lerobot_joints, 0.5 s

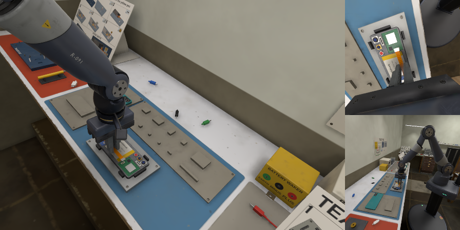R joints 51 46 96 0 37 -84, 329 -328 38, 0 0 -100, -54 84 0, 9. Torso joints 544. Base. Camera -75 -350 522, 72 -24 -65, -20 -97 14
{"j1.pos": 50.7, "j2.pos": 46.3, "j3.pos": 96.3, "j4.pos": 0.3, "j5.pos": 37.2, "j6.pos": -83.6, "grip.pos": 8, "t1.pos": 544.1, "forward.pos": 0.0, "left.pos": 0.0, "turn_left.pos": 0.0}

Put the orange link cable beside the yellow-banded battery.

{"j1.pos": 50.7, "j2.pos": 46.9, "j3.pos": 96.3, "j4.pos": 0.2, "j5.pos": 36.7, "j6.pos": -83.5, "grip.pos": 6, "t1.pos": 544.1, "forward.pos": -0.1, "left.pos": 0.1, "turn_left.pos": 0.0}
